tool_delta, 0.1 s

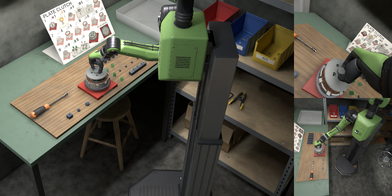R -208 1337 1608, 0 100 0, -79 0 61, 12, tips 15 28 124, 15 63 125, 7 45 63, -10 44 55. Base. Camera 2317, 3 69 73, 100 -4 0

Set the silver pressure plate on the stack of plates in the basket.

R500499501501499500488t501520494i503482494m500500500r500500500 B500500500
